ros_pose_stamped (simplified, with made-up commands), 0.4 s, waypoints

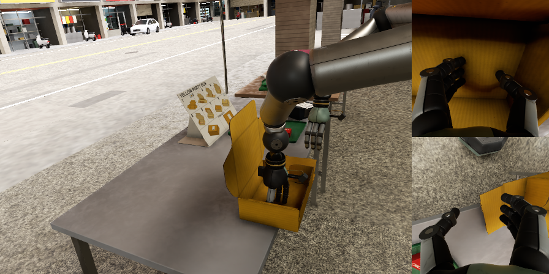R 431 -308 90, 2 23 -97, 11 97 23, 78, tips 0 -50 145, 23 46 146, 0 46 147, -23 46 147. L 505 50 21, 2 0 -100, 2 100 0, 59, tips 0 39 145, 23 -36 146, 0 -38 147, -23 -37 147. Base. Camera 297 830 614, 45 -80 -39, -89 -45 -9
right_pose: {position: {x: 0.4306, y: -0.3076, z: 0.0900}, orientation: {x: 0.058, y: 0.992, z: 0.115, w: 0.005}}
right_gripper: {position: 0.0780}
right_thumb: {thumb_x: 0.0000, thumb_y: -0.0499, thumb_z: 0.1449}
right_index: {index_x: 0.0230, index_y: 0.0459, index_z: 0.1465}
right_middle: {middle_x: 0.0000, middle_y: 0.0458, middle_z: 0.1466}
right_ring: {ring_x: -0.0230, ring_y: 0.0460, ring_z: 0.1465}
left_pose: {position: {x: 0.5055, y: 0.0503, z: 0.0207}, orientation: {x: 0.008, y: 1.000, z: -0.002, w: 0.009}}
left_gripper: {position: 0.0593}
left_thumb: {thumb_x: 0.0000, thumb_y: 0.0386, thumb_z: 0.1450}
left_index: {index_x: 0.0230, index_y: -0.0355, index_z: 0.1465}
left_middle: {middle_x: 0.0000, middle_y: -0.0384, middle_z: 0.1468}
left_ring: {ring_x: -0.0230, ring_y: -0.0371, ring_z: 0.1467}
base: {forward: 0.0000, left: 0.0000, turn_left: 0.000}

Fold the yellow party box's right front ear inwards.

right_pose: {position: {x: 0.4231, y: -0.3483, z: 0.0772}, orientation: {x: 0.070, y: 0.990, z: 0.119, w: 0.006}}
right_gripper: {position: 0.0871}
right_thumb: {thumb_x: 0.0000, thumb_y: -0.0557, thumb_z: 0.1449}
right_index: {index_x: 0.0230, index_y: 0.0505, index_z: 0.1465}
right_middle: {middle_x: 0.0000, middle_y: 0.0504, middle_z: 0.1466}
right_ring: {ring_x: -0.0230, ring_y: 0.0505, ring_z: 0.1465}
left_pose: {position: {x: 0.5043, y: 0.0517, z: 0.0090}, orientation: {x: 0.007, y: 1.000, z: 0.014, w: 0.015}}
left_gripper: {position: 0.0576}
left_thumb: {thumb_x: 0.0000, thumb_y: 0.0380, thumb_z: 0.1450}
left_index: {index_x: 0.0230, index_y: -0.0521, index_z: 0.1485}
left_middle: {middle_x: 0.0000, middle_y: -0.0369, middle_z: 0.1473}
left_ring: {ring_x: -0.0230, ring_y: -0.0373, ring_z: 0.1471}
